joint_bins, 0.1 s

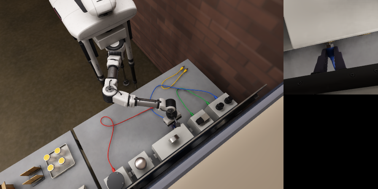R joints 40 100 -97 92 84 -71 54, 858 55 57, 32 1 -95, 1 -100 0, 17. Torso joints 622. Base. Camera 1042 -269 1177, -40 22 -89, 55 83 -5

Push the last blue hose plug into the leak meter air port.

127 127 128 125 128 128 126 0 128 128 128 128
